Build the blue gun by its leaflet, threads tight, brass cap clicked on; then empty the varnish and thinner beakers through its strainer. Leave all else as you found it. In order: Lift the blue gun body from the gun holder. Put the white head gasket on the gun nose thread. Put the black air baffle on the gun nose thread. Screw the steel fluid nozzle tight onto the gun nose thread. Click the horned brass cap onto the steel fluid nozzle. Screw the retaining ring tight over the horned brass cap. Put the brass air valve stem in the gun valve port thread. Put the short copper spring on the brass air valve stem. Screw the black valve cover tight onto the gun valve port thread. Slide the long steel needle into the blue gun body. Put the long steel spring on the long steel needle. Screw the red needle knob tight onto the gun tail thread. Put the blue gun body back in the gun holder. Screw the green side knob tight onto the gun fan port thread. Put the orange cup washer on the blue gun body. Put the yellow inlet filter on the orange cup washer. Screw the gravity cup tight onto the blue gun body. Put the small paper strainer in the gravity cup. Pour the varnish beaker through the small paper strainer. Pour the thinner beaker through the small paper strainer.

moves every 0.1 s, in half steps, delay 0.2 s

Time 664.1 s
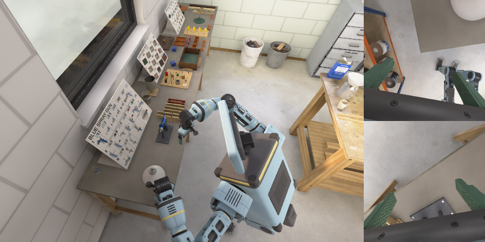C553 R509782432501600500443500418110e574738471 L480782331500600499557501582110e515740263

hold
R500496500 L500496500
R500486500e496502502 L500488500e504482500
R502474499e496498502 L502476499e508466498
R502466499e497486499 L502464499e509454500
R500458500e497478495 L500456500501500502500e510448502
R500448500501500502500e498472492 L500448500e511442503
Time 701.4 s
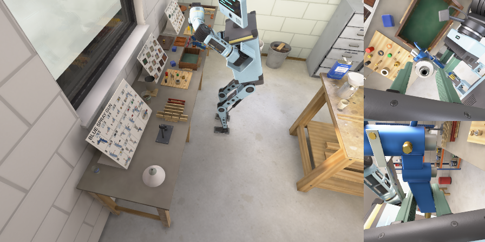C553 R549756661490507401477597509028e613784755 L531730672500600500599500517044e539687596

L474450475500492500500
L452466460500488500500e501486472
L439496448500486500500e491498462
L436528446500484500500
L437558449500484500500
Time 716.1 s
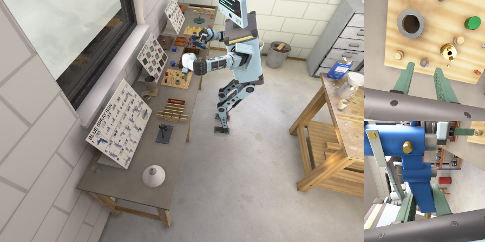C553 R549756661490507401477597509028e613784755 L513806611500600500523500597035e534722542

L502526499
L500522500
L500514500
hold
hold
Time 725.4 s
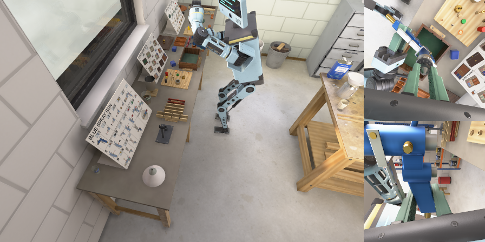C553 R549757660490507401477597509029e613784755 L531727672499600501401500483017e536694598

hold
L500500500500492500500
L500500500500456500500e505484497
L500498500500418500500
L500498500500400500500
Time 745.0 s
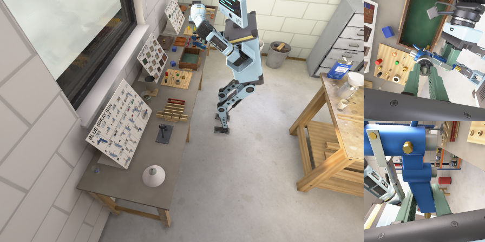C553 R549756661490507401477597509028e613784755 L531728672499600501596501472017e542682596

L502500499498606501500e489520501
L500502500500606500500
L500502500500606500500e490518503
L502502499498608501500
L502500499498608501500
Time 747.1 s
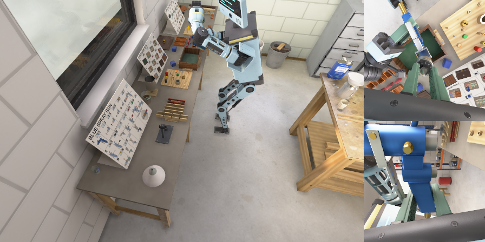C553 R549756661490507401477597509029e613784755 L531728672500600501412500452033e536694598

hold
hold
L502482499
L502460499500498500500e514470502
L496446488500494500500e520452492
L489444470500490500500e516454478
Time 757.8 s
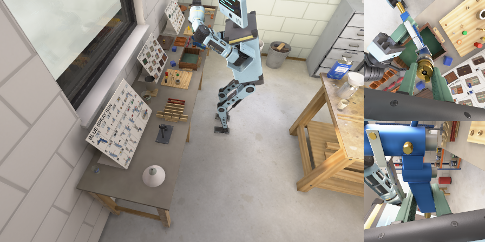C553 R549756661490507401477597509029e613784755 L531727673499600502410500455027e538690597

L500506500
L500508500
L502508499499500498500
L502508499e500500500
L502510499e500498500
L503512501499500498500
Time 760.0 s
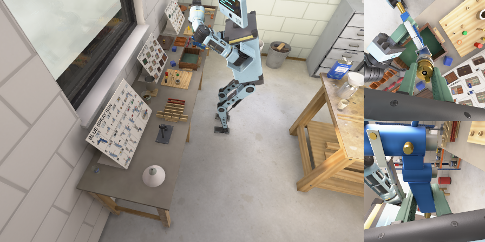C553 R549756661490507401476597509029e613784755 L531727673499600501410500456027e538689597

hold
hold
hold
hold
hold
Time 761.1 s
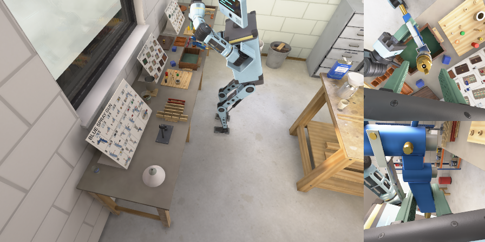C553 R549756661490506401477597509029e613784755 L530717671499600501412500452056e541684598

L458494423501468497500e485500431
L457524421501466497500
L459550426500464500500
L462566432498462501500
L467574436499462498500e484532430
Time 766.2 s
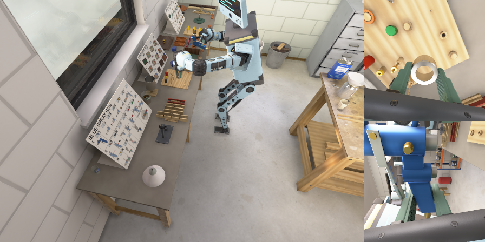C553 R549756661490507401477597509029e613784755 L497792611500600501560501420044e533720544

L525402548502466499500
L524400551502466499500
L526404550500466500500
L524404551500466500500e501446538
L524404551502466499500e505442545
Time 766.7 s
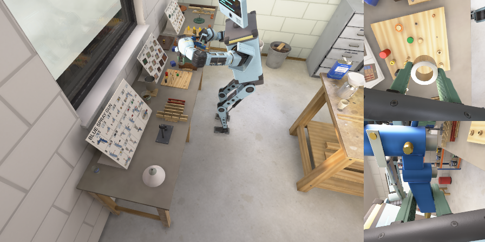C553 R549756661490507401477597509029e613784755 L504765624499600501582501443044e533707552

L526402550502464499500
L527402551500466500500
L528406553500466500500
L529406555500466500500e517446554
L529408555502466499500e522444556
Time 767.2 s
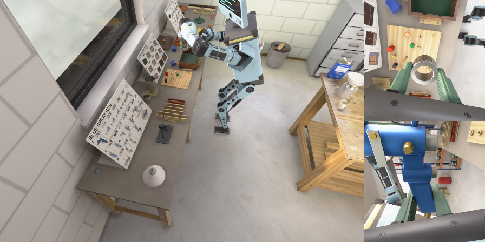C553 R549756661490507401477597509029e613784755 L511736640499600501597501477044e535692565

L529410559502466499500e525448561
L530410561500466500500e531450567
L533414564501466502500
L536424569501466502500
L538440577502466499500
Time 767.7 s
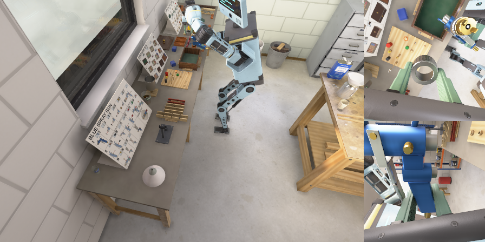C553 R549757661490507401477597509029e613784755 L518714654499600501600501506044e542678582

L542468584502466499500
L537500580500470500500e532492574
L530528566501474502500
L518542543503480501500
L507540517502488499500
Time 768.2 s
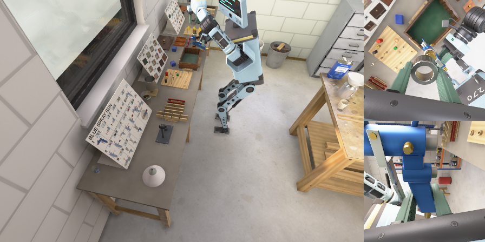C553 R549756661490506401477597509029e613784755 L529710676498600501593501537044e550674603

L499524503
L500510500
hold
hold
hold
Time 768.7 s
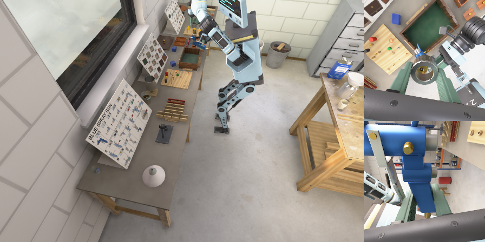C553 R549756661490507401477597509029e613784755 L529715678499600502592500540044e549676603

hold
L503502489
L506506481
L509508477499500498500
L508508480
L506512486
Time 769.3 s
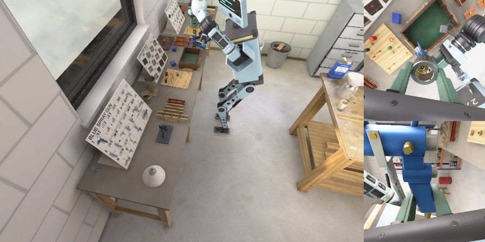C553 R549756661490507401477597509029e613784755 L530716674499600502592500540044e547676600

L504516491
L502520495499500498500e497502495
L499522498
L500522500
L501518502
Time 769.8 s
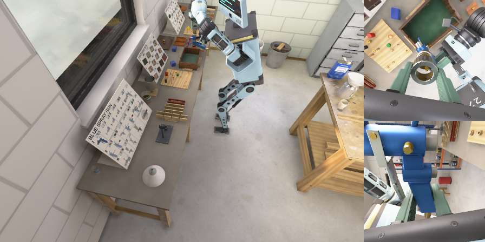C553 R549757661490507401477597509029e613784755 L531721672500600501592499540044e546677596

L500512500
hold
hold
hold
L500500500
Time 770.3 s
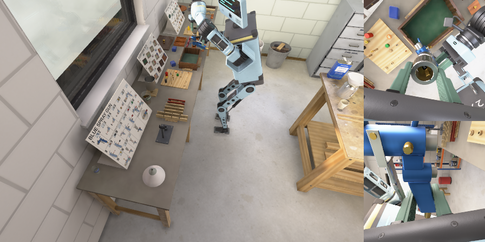C553 R549756661490507401477597509029e613784755 L531723672500600501592499540044e545678596

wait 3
L501502502
L501506502
L500508500
L500508500
L500508500
L502510499
L502510499
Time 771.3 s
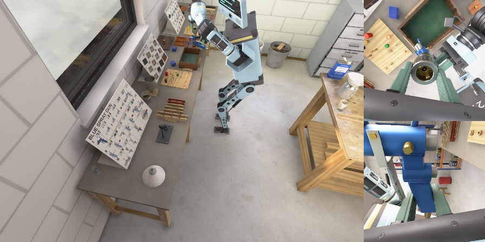C553 R549756661490507401477597509029e613784755 L531725672500600501592499540044e544679596

L500506500
L499502498
L499502498
hold
hold
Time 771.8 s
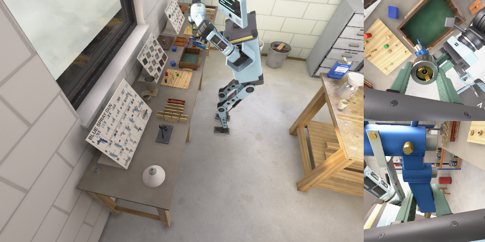C553 R549756661490507401477597509029e613784755 L531727672500600501592499540044e544679595

L499500503
L502500504
hold
L504500498
hold
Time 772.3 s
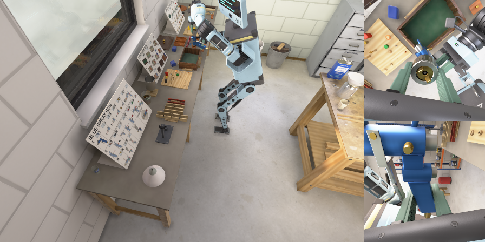C553 R549756661490507401477597509029e613784755 L531727673500600501592499540044e544679596

L501500497
L499502498
hold
hold
L500504500
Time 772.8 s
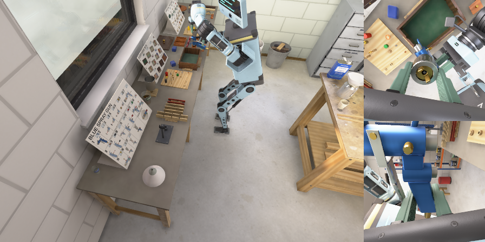C553 R549756661490507401477597509029e613784755 L531727672500600501592499540044e543680595

L500506500
L500508500
L500508500
L500508500
L500508500
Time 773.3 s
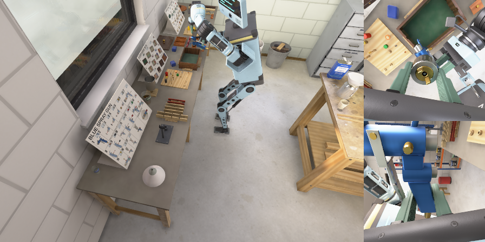C553 R549756661490507401477597509029e613784755 L531729672500600501592499540044e543680595

hold
hold
hold
L500500500499540503500e498502501
L500500500499582503500
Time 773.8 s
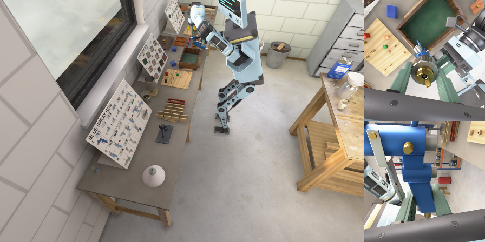C553 R549757661490507401477597509029e613784755 L531730672500600501592499540044e543681595

L500502500499598503500e489518501
L500502500498600501500
L502500499498600501500e489520501
L502500499500600500500
L502502499500600500500e491518500
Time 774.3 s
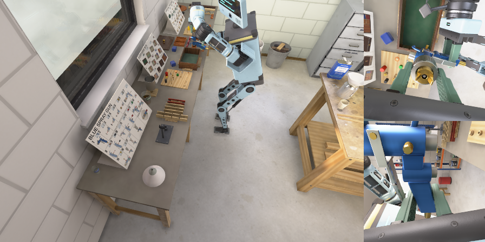C553 R549756661490506401477597509029e613784755 L531730672500600501590500457044e540685596

L502504499500600500500
L502500499498600501500e494514505
L502500499498600501500
L502502499500600500500
L502504499499600498500e494516505
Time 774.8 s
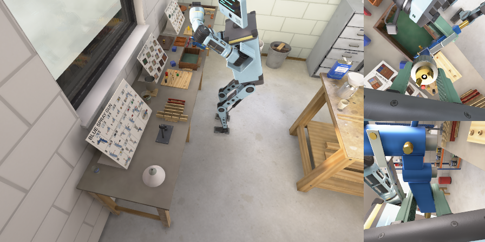C553 R549756660490507401477597509029e613784755 L531730672500600501518501402044e538690596

L502500499498598501500
L502500499498598501500e497510504
L502500499498600501500e502496504
L501500497498600501500
L501500497498600501500e498506501
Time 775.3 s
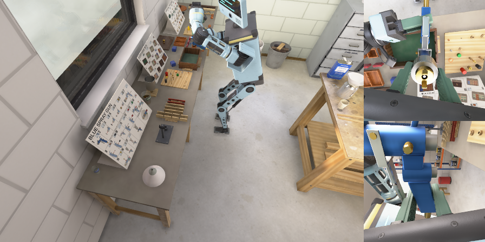C553 R549757660490507401477597509029e613784755 L531730672500600501431501427044e537693597

L499502498498592501500
L500500500498558501500
hold
L501500497500504500500
hold
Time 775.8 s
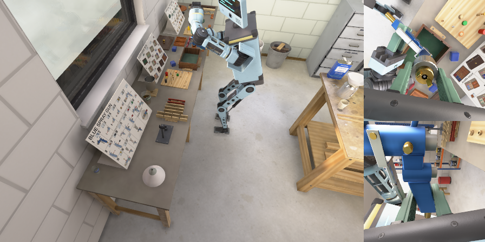C553 R549756660490507401477597509029e613784755 L531730672500600500402500482044e536695598

hold
L500502500500500500510
hold
hold
hold
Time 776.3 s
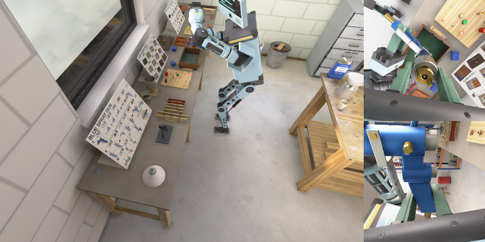C553 R549756661490507401477597509029e613784755 L531730672500600501402500483054e536695597

L500498500500492500500
L500498500500456500500e504490498
L500500500500416500500
L502500499500398500500e507480496
L502500499499396498500
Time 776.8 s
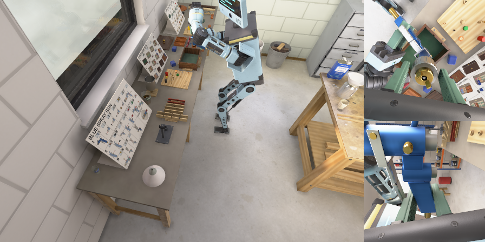C553 R549756661490506401477597509029e613784755 L531730672500600501412500452054e536694597

L500498500500396500500e508480498
L501498502500394500500
L501498502502396499500e509480495
L500502500502396499500
L500498500500396500500e510480497
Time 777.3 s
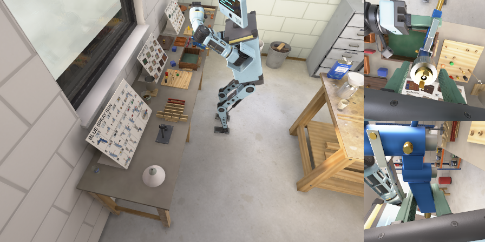C553 R549757661490507401477597509029e613784755 L531730672500600501492501400054e538689596

L502498499500396500500
L500500500500396500500e512476498
L500502500501396497500
L500498500502394499500e513476500
L500498500500396500500
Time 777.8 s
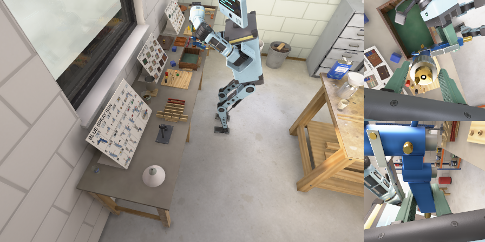C553 R549756661490507401477597509029e613784755 L531730672500600501584500446054e541683595

L500498500500396500500e518474500
L501500502502396499500
L500498500502396499500e519474501
L500500500501394497500
L500498500502396499500e522474504
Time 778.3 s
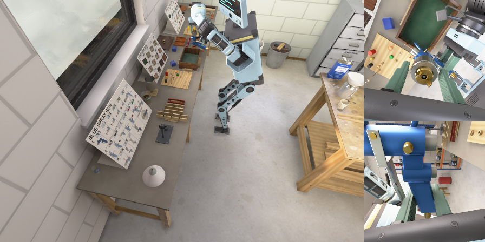C553 R549756661490506401477597509029e613784755 L531730672500600501595500531054e546676596

L500500500500396500500
L502498499500398500500e523474506
L502498499502400499500e511486503
L500500500502400499500e500498500
L500502500501400497500
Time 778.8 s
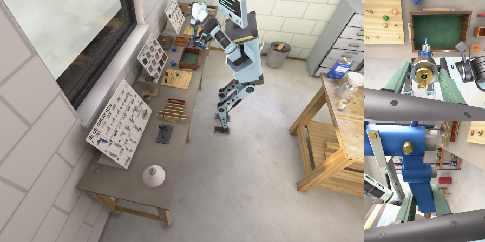C553 R549756661490507401477597509029e613784755 L531730672499600500519500598054e551670597

L500498500501400497500e500502500
L500500500502400499500
L500500500500400500500e497504499
L502498499500402500500
L500500500502400499500
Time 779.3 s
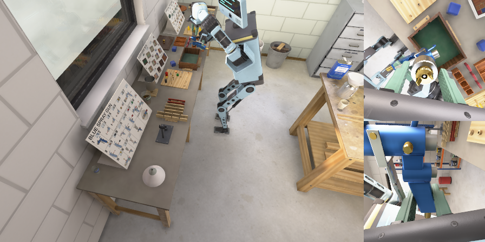C553 R549756661490507401477597509029e613784755 L531730672500600500431500573054e551671597

L500500500502398499500e524478508
L501498502501396497500
L503498501501396497500e541470517
L500500500500422500500e546466519
L500498500501464502500
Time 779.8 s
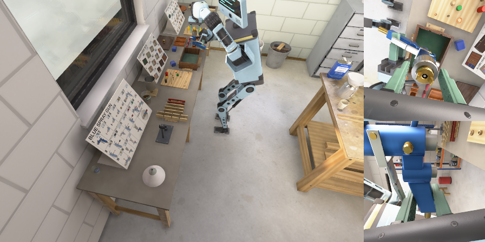C553 R549756661490507401477597509029e613784755 L531730672501600500401501487054e557665600

hold
hold
L500500500500502500493
hold
hold
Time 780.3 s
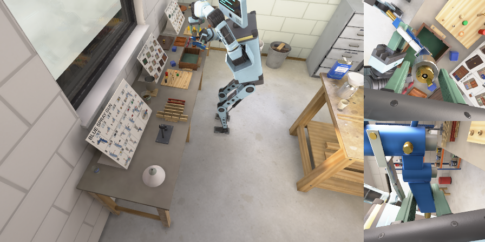C553 R549756661490507401477597509029e613784755 L531730672500600501402500479054e561663601

L500500500500500500493
hold
L502500499500500500493
L502500499
L502502499500528500500e477516491
L502502499497570499500e441546477
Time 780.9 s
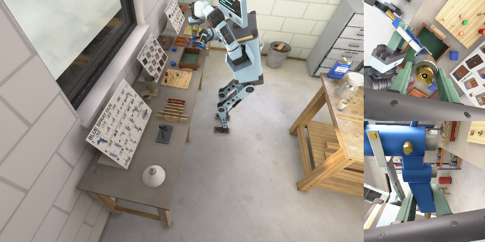C553 R549756661490507401477597509028e613784755 L531730672500600501402500479043e561663601

L499504498497596499500e432558477
L496502497500604500500
L499502498500604500500
L502502499498604501500e478526496
L502502499498606501500
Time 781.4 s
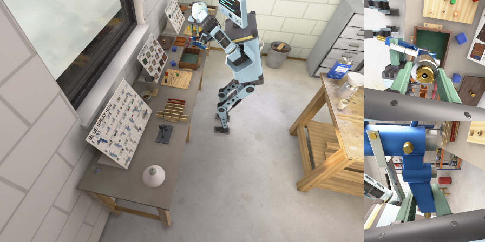C553 R549756661490507401477597509029e613784755 L531730672500600501418499558043e548674596

L500502500498606501500e480526497
L499502498500604500500
L501502497497604499500e485522501
L501504497498604501500
L502502499498606501500e489518501
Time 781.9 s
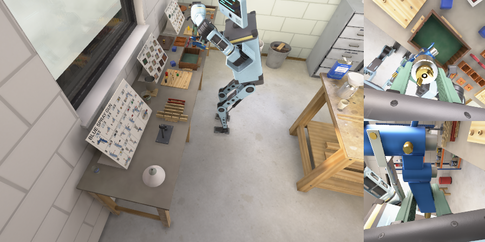C553 R549756661490506401478597509029e613784755 L531730672500600501493499600043e543680595

L500502500498606501500e493512504
L500502500498604501500
L500502500498604501500e490518503
L500504500498604501500
L502504499499606503500
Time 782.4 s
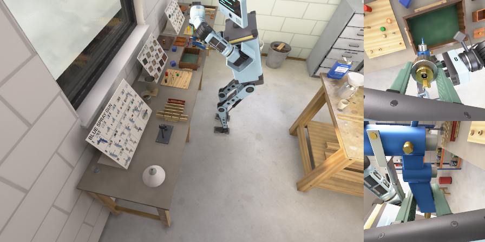C553 R549756661490506401477597508029e613784755 L531730672500600501580499560043e540685595

L502504499499606503500e490520503
L500504500498606501500
L500504500498604501500e495514507
L502504499499604503500
L502502499499606503500
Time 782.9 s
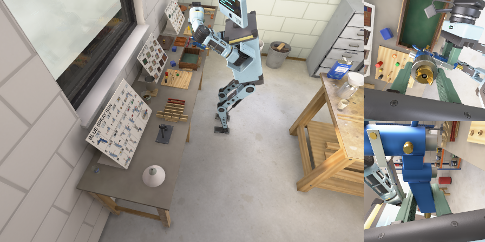C553 R549757661490506401477597509029e613784755 L531730672500600501594500467043e537690596

L502504499500606500500e493518504
L503504501500604500500
L503504501500606500500e501498497
L503504501498606501500
L504502498498604501500e497508504
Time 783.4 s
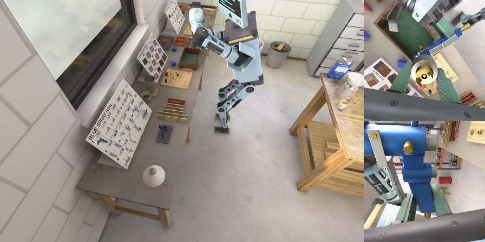C553 R549757660490507401477597509029e613784755 L531730672500600501514501401043e536693597

L502504499497604499500e503496501
L502504499497606499500e504490500
L502504499498606501500
L502504499498606501500
L501506497498604501500e495516503
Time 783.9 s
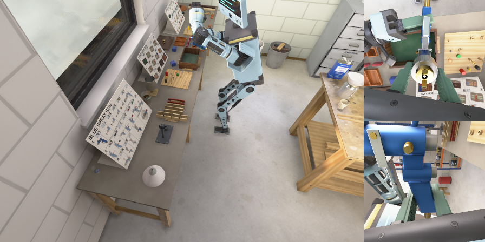C553 R549757660490507401477597509029e613784755 L531730672500600501432501427043e536694597

L501504497498578501500
L502502499498534501500
L502502499500508500500
hold
L502504499500500500510
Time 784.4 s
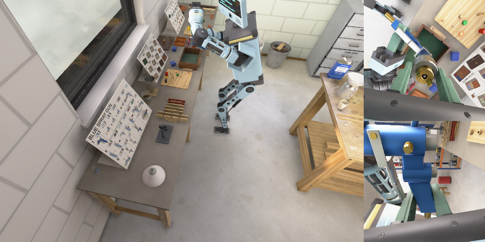C553 R549757660490507401477597509029e613784755 L531730672500600501402500482043e536696598

hold
hold
hold
hold
L500498500500472500500
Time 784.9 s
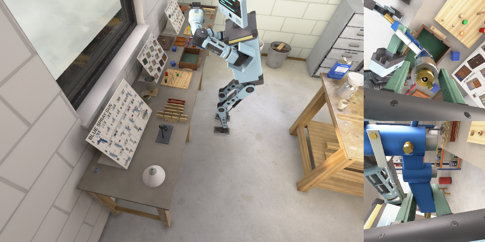C553 R549756661490506401477597509029e613784755 L531730672500600501402500483053e535696598

L500498500500430500500e504486500
L500500500500404500500
L500500500500396500500e506482495
L502500499500396500500
L500498500500396500500
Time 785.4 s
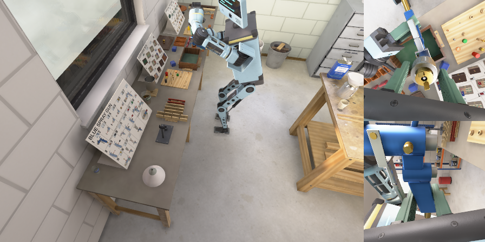C553 R549756661490506401477597509029e613784755 L531730672500600500439500421053e536694597

L500498500502396499500e506482495
L500500500502396499500
L500500500500398500500e510478497
L500500500499396498500
L501498502500396500500
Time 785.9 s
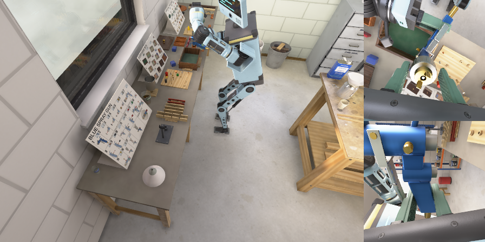C553 R549756661490507401477597509029e613784755 L531731672500600501521501402053e538689596

L501500502502396499500e512478496
L502500499502396499500
L501498497500396500500
L500498500499396498500e514476502
L499498503502396499500
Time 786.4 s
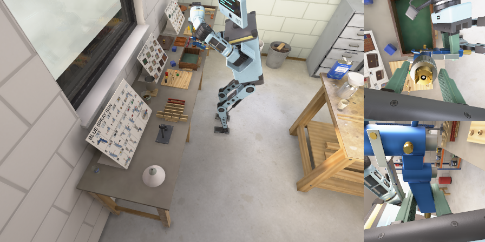C553 R549756661490507401477597509029e613784755 L531730672500600501596500473053e541683595

L501498502502396499500e516474501
L502502499501396497500
L500498500502396499500e518476500
L500498500500396500500
L500498500500396500500e522474504
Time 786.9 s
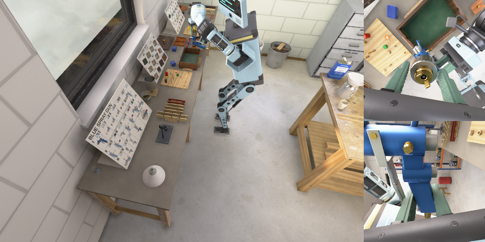C553 R549757661490507401477597509029e613784755 L531730672499600501576500565053e545677595

L500500500502398499500
L500500500502398499500
L500500500501400497500
L500498500501400497500e506494503
L500498500500400500500e500500500
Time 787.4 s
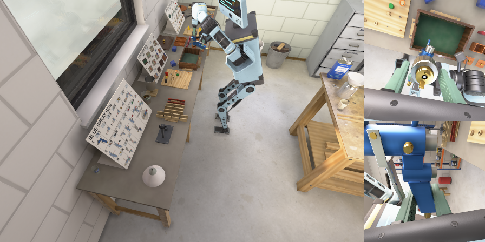C553 R549756661490507401477597509029e613784755 L531730672500600501500499600053e550671597

L502500499500402500500e497502499
L502500499502402499500e499500498
L500502500501400497500e497504499
L500500500501398497500
L500500500500400500500
